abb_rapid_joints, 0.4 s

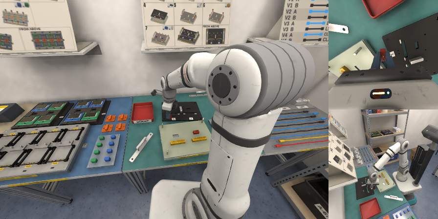R joints -21 10 114 0 55 -57, 469 157 68, 1 0 -100, 98 -21 1, 15. Torso joints 312. Base. Camera 6 155 549, 73 4 -68, 6 -100 0
MoveAbsJ [-21.1,10.3,114.0,-0.3,55.2,-56.6], vmax, fine, tool0;
g_MoveTo 14.9;
Set_torso [312.0];
Set_base [0.0,0.0,0.0];

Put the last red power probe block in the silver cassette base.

MoveAbsJ [-21.0,-2.0,128.0,0.1,53.7,-78.6], vmax, fine, tool0;
g_MoveTo 0.0;
